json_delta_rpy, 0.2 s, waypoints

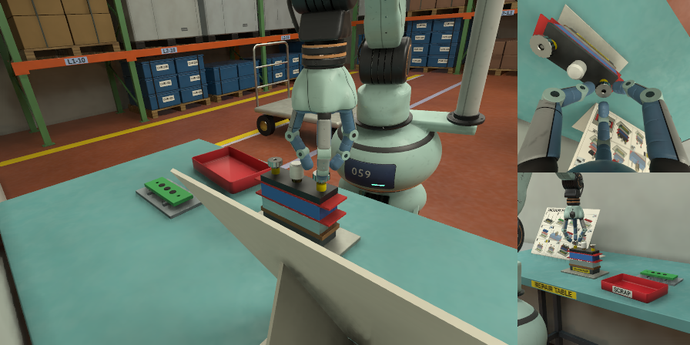R 474 34 154, 0 0 -100, 8 100 0, 31, tips 0 -24 147, 21 11 147, -20 11 146. Base. Camera 898 211 357, -74 -52 -42, -55 83 -7

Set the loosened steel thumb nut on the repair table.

{"arm": {"position": {"x": 0.2, "y": 0.0, "z": 0.2}, "rotation": {"roll": 0.0, "pitch": 0.0, "yaw": -29.5}, "thumb": {"thumb_x": 0.0, "thumb_y": 0.0, "thumb_z": -0.1}, "index": {"index_x": 0.3, "index_y": -0.6, "index_z": -0.6}, "middle": {"middle_x": -0.8, "middle_y": 0.8, "middle_z": 0.0}}, "base": {"forward": 0.4, "left": -0.6, "turn_left": 0.0}}
